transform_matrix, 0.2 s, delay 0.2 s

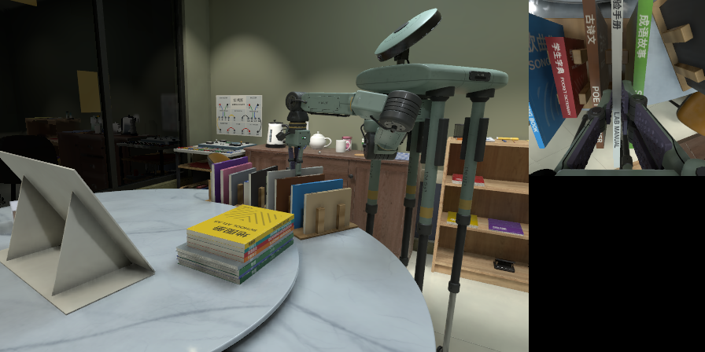R 557 -72 147, 0 0 -100, 4 -100 0, 10. Base. Camera 1203 956 379, -44 -88 -21, -90 45 1
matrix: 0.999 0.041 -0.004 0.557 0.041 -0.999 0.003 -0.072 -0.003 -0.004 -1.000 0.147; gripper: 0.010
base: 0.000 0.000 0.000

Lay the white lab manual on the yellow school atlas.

matrix: 0.999 0.041 -0.003 0.557 0.041 -0.999 0.003 -0.072 -0.003 -0.003 -1.000 0.208; gripper: 0.000
